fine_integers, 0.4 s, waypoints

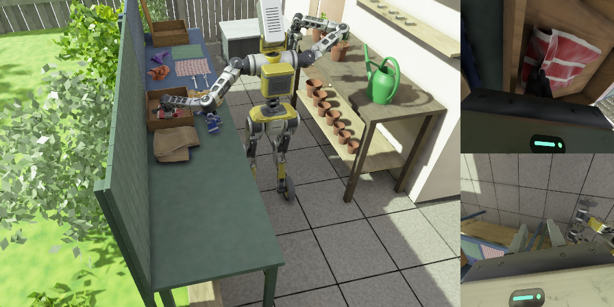R 385 -251 1135, 26 -1 -97, -91 -34 -24, 40. L 105 666 858, 43 2 -90, 90 2 43, 4. Base. Camera -1727 569 2112, 74 -12 -66, -19 -98 -3
38464,-25115,113470,-24370,17135,-3271,4015,10487,66579,85796,19532,20031,4590,375,0,0,0

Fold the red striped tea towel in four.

38491,-25018,113460,-24292,17255,-3281,4015,13037,66600,85796,19327,19700,4789,613,6,0,0
